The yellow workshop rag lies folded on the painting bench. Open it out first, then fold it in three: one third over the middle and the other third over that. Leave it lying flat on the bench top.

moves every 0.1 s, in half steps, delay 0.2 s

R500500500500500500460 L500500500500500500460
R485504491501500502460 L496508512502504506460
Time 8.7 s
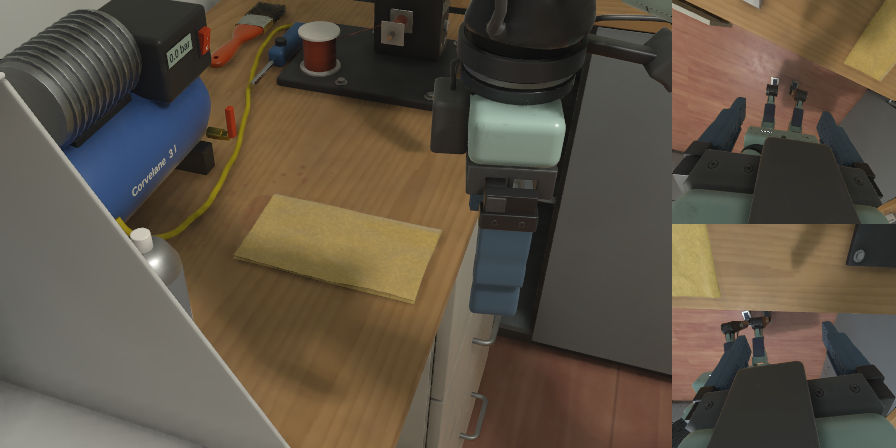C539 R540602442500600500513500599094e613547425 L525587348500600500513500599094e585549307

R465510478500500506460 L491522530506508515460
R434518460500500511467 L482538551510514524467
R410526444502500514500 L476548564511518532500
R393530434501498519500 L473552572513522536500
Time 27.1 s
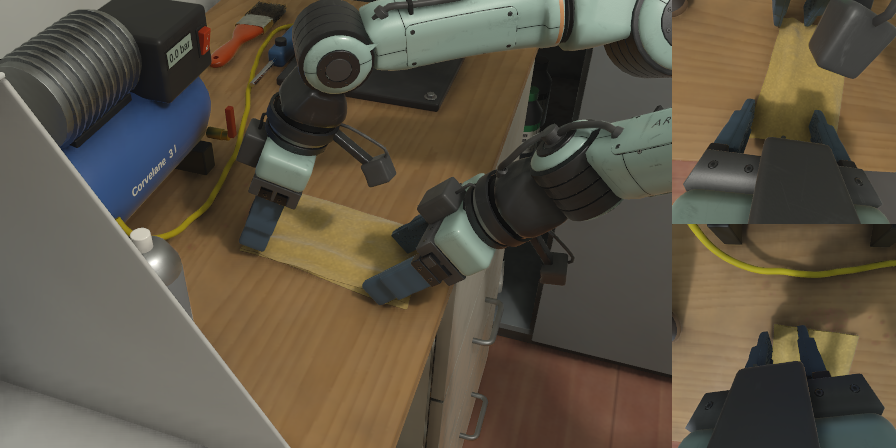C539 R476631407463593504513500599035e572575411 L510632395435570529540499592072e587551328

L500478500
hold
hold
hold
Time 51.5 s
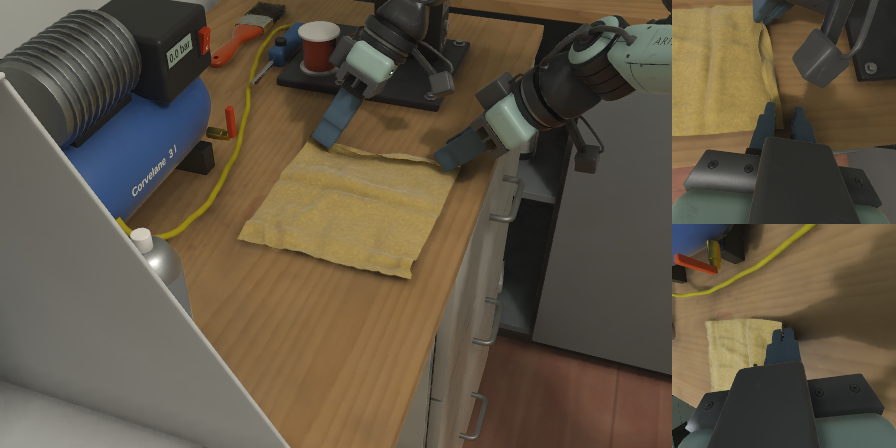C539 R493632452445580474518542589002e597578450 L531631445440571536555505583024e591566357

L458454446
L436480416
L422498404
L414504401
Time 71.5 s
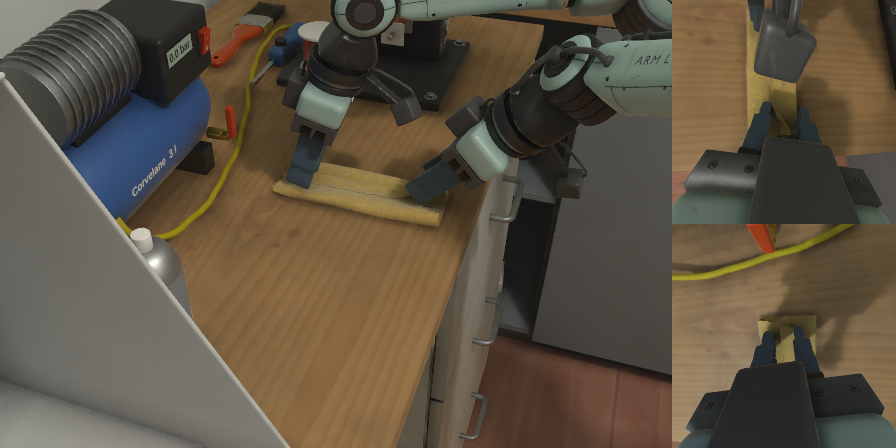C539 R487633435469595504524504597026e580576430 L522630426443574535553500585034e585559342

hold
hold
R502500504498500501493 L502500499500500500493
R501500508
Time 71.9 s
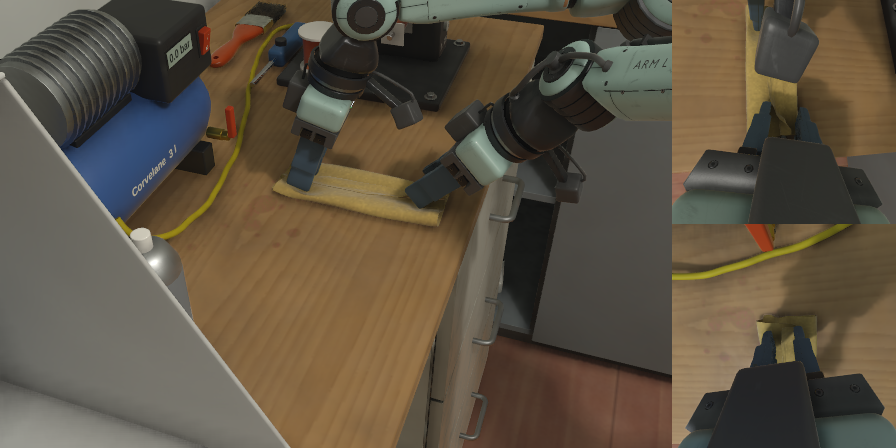C539 R487633436469595503524504597026e580576431 L522631426443574535553500585034e585559343

R502500510 L500500500500500500493
R501500508500500500493
L500500500500500500493
hold
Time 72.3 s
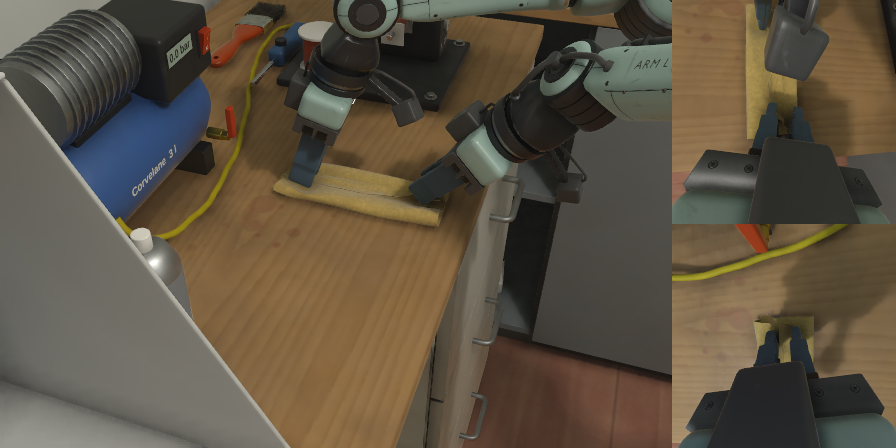C539 R487633437469595503524505597012e580576431 L522631426443574535553500585020e585559343

L500500500500500500495
hold
L500500500500500500497
L500500500
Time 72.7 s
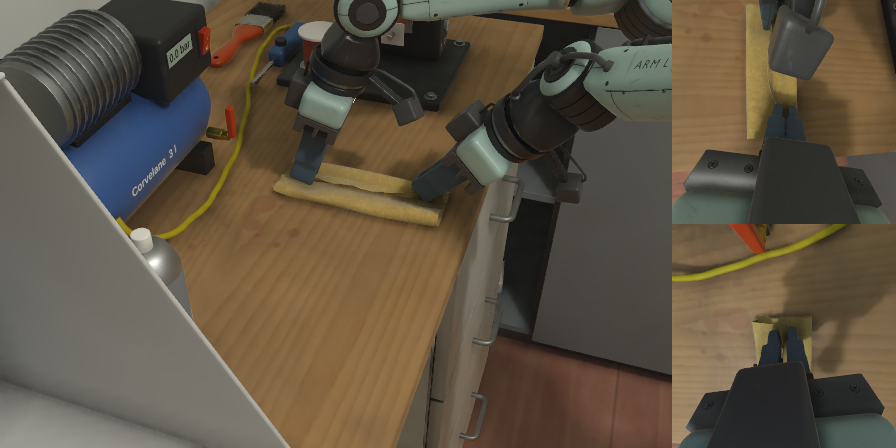C539 R487633437469595503524505597012e580577431 L522631426443574535553500585006e585559343

hold
hold
L500500500500500500497
R501500502498500501496 L500500500500500500504
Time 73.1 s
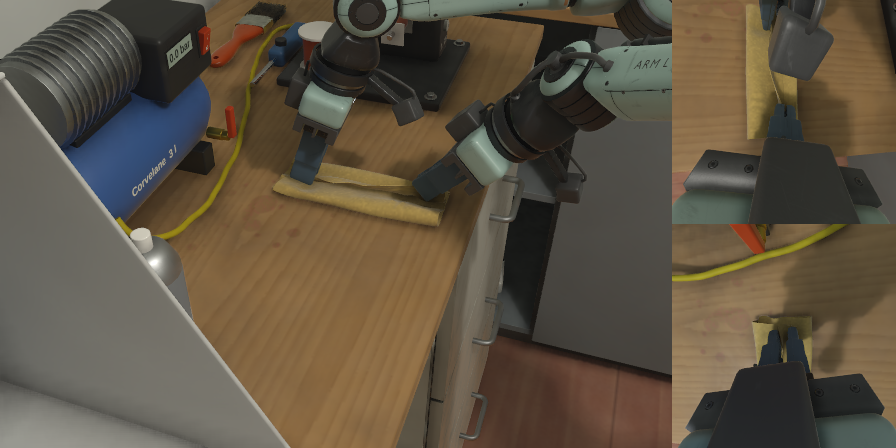C539 R487633437469595503524505597012e580577431 L522631426443574535553500585002e585559343

R502500504
R501498508500500500497
R501498508500500500497
R503494507498500501500 L500498500496500502500
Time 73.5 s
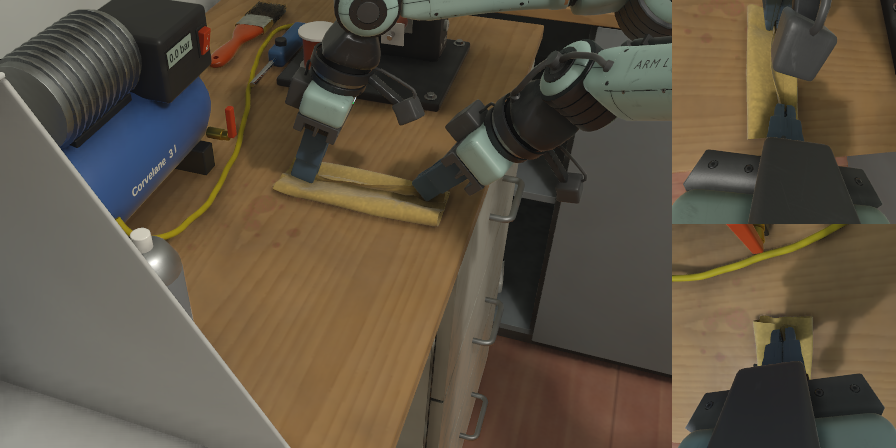C539 R488633437468595502524505597003e581577432 L522630426443574535553500585002e585559343

R507488506491500504500 L501494502487500505500
R507480508485500506500 L502490506477500507500
R508478510480500508500 L503488507470500510500
R508484510476500510500 L504492509466500512500
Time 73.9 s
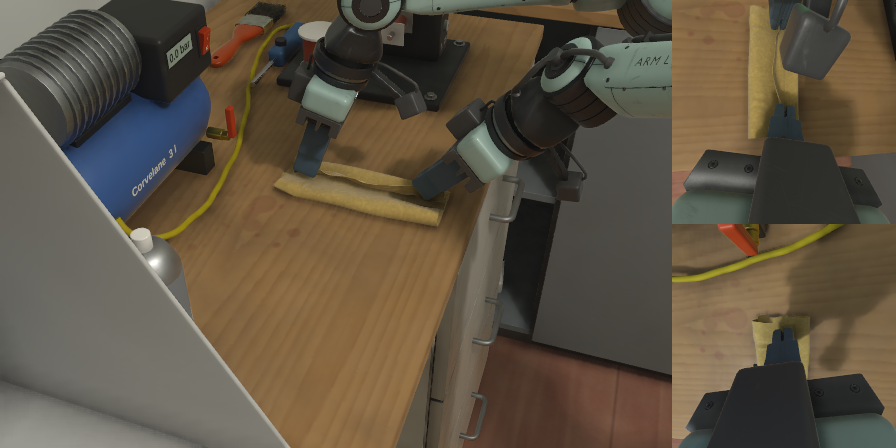C539 R488632439468595500524508597002e582576432 L522630426442575532553504585002e585559343

R506494510469500513500 L504500509465500514500
R506504510464500513500 L505506511463500515500
R505508513460500514500 L505508511463500515500
R505508511464500513500 L504506509465500514500
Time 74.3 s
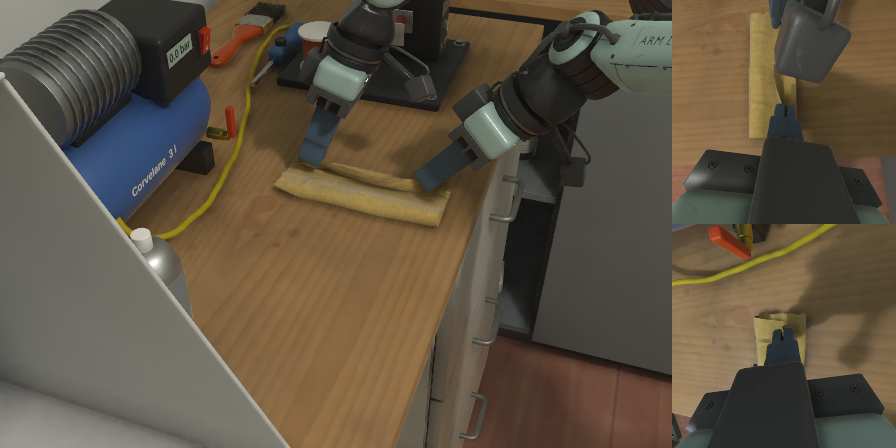C539 R489630440462591486523524594002e586576437 L523629428436575518552524582001e587562350

R504506509470500512500 L503506507472500511500
R502502506480500508500 L502504506480500508500
hold
R500500500494500502500
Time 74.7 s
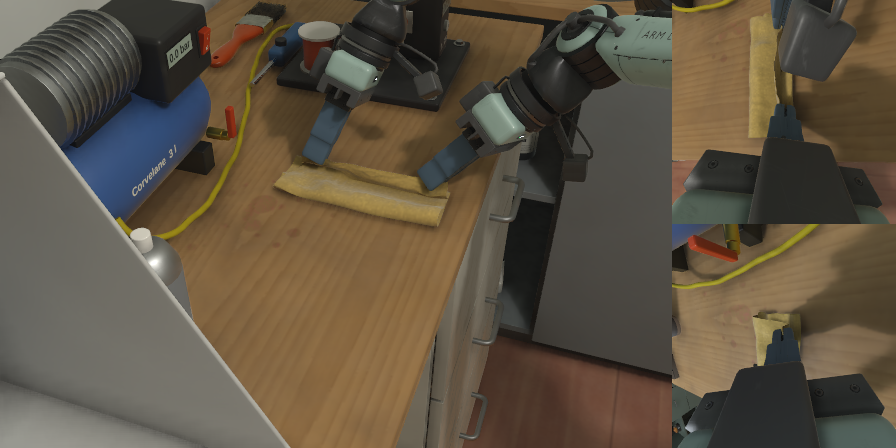C539 R490631442455584469520543588002e590579444 L523630429431572504549543576001e590568359

hold
hold
hold
hold
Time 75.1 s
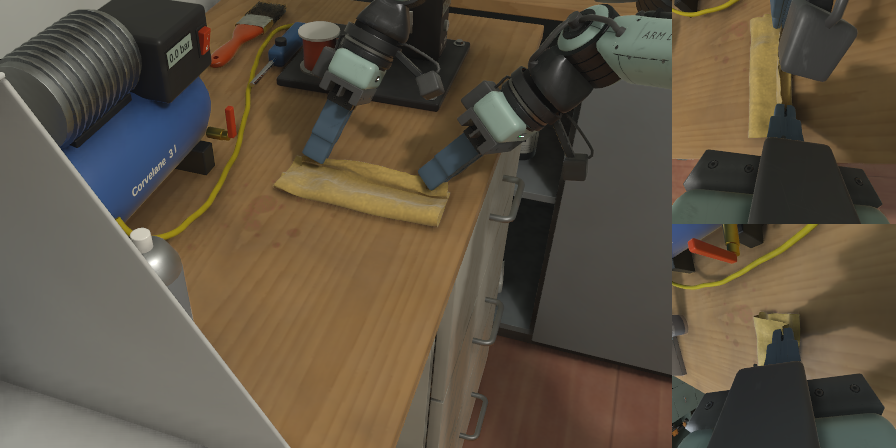C539 R490631442454582466519547586002e591580446 L523630430430571502548546574001e591570361

hold
hold
hold
hold
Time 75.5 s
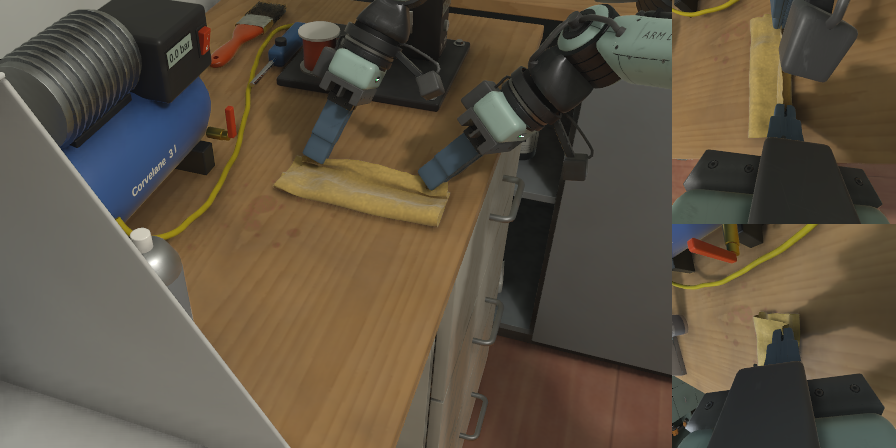C539 R490631442454582466519547586002e591580446 L523630430430571502548546574001e591570361

hold
hold
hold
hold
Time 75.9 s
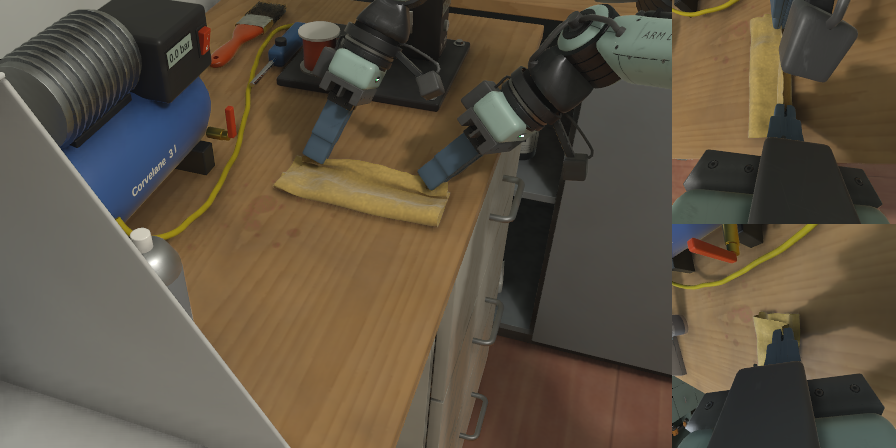C539 R490631442454582466519547586002e591580446 L523630430430571502548546574001e591570361

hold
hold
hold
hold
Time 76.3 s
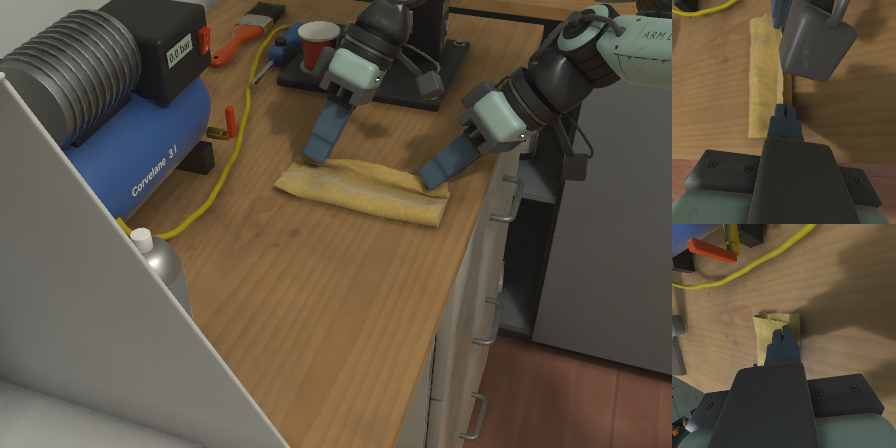C539 R490631442454582466519547586002e591580446 L523630430430571502548546574001e591570361

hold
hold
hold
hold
